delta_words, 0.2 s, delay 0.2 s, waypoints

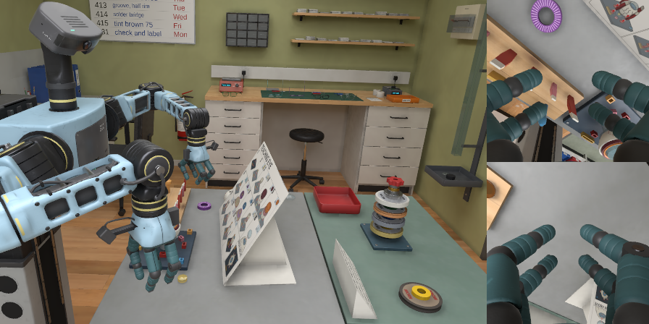R -151 439 579, 0 100 0, -64 0 77, 24, tips 19 -20 132, 19 20 131, -19 20 131, -19 -20 131. L -143 509 1180, 0 100 -2, 70 -2 -72, 42, tips 19 28 113, 19 -30 115, -19 -29 114, -19 29 114. Base. Camera 638, 1 34 94, 100 -3 0

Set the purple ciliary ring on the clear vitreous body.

R right 0 tipaway 0 close 1t500500500i500500500m500500500r500499500 L right 17 down 72 away 66 tipaway 2 cw 15 close 3t500499499i500502496m500500498r500500498 B501500500
